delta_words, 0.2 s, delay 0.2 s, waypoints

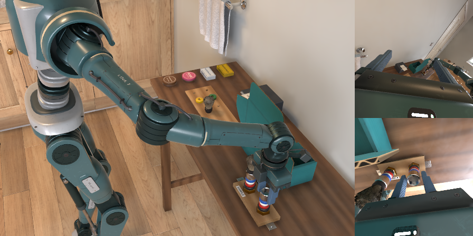R 238 877 757, -1 100 1, 39 2 -92, 39. L -106 442 1476, 89 7 -46, -43 -23 -87, 110. Base. Camera 962, 0 63 78, 100 1 0

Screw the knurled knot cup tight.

R right 0 ccw 27 L up 1 B499500500
